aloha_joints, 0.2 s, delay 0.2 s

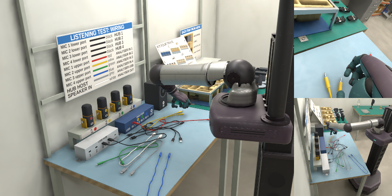R joints 19 97 -72 59 51 66 107, 367 -509 38, 10 -16 -98, -98 -20 -7, 19, tips 17 23 107, 17 71 107, 6 44 74, -10 40 66, -21 39 60. Torso joints 773. Base. Camera 93 1106 729, 27 -90 -35, -96 -27 -4
[0.335, 1.699, -1.255, 1.031, 0.882, 1.146, 1.870, 0.20, 0.017, 0.023, 0.107, 0.017, 0.071, 0.107, 0.006, 0.044, 0.074, -0.010, 0.040, 0.066, -0.021, 0.039, 0.060, 0.773, 0.000, 0.000, 0.000]

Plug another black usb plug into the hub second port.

[0.403, 1.737, -1.260, 0.908, 0.873, 1.178, 1.927, 0.20, 0.017, 0.023, 0.107, 0.017, 0.071, 0.108, 0.006, 0.044, 0.074, -0.010, 0.040, 0.066, -0.021, 0.039, 0.060, 0.773, 0.000, 0.000, 0.000]
